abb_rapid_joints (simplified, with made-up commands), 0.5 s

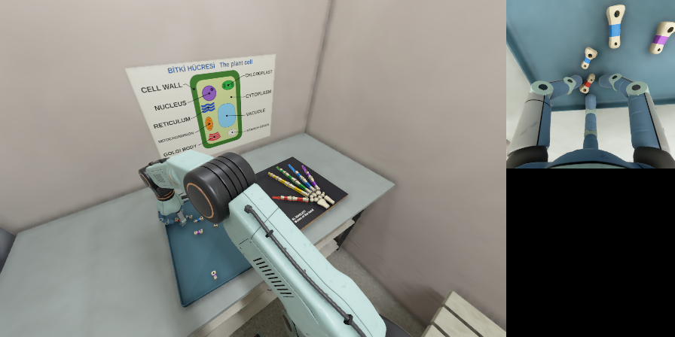R joints -19 44 65 -4 59 -121, 576 202 21, 1 0 -100, -78 62 -1, 30, tips 0 -23 146, 20 12 146, -20 12 147. Torso joints 165. Base. Camera 53 165 646, 65 -41 -64, -53 -85 0
MoveAbsJ [-18.9,44.5,65.5,-4.4,59.4,-120.8], v10, fine, tool0;
g_MoveTo 30.2;
Set_thumb [0.0,-23.3,146.4];
Set_index [20.0,11.7,146.1];
Set_middle [-19.8,11.6,146.6];
Set_torso [165.3];
Set_base [0.0,0.0,0.0];

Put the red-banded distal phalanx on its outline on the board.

MoveAbsJ [-18.9,44.7,65.5,-4.4,59.1,-120.8], v10, fine, tool0;
g_MoveTo 9.3;
Set_thumb [0.0,-12.3,146.4];
Set_index [11.0,6.7,146.1];
Set_middle [-10.7,5.6,146.4];
